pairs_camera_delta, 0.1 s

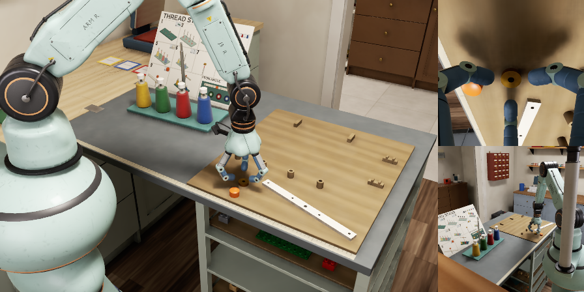R 63 82 1144, 2 85 53, 94 -20 28, 44, tips 0 -30 133, 26 15 132, -26 15 133. Base. Camera 707, -2 -85 -53

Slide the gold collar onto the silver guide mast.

position x=+1 y=+8 z=+4 rotation rx=-0.1 ry=+0.0 rz=+0.0 grip=-10 thumb thumb_x=+0 thumb_y=+6 thumb_z=+0 index index_x=-4 index_y=-3 index_z=+0 middle middle_x=+5 middle_y=-2 middle_z=+0
